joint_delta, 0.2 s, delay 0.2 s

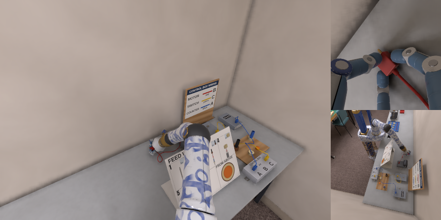R joints 45 71 24 75 40 14 86, 685 -237 796, 62 16 -77, -74 -20 -64, 20, tips 0 -15 147, 18 6 145, -19 6 145. Torso joints 580. Base. Head -33 35. Camera 12 103 1622, 69 -45 -57, -55 -83 0

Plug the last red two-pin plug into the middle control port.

R496504497495500503502481t500510494i485496494m515497495 B500500500
